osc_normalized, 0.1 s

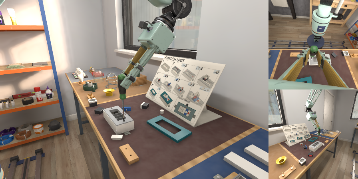R 660 -183 225, -63 10 -77, 15 99 1, 32. Base. Camera 412 -710 390, 45 83 -33, 87 -48 -3

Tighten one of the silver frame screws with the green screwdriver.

[0.002, 0.003, 0.003, -0.003, -0.001, 0.033, 0.75, 0.000, 0.000, 0.000]
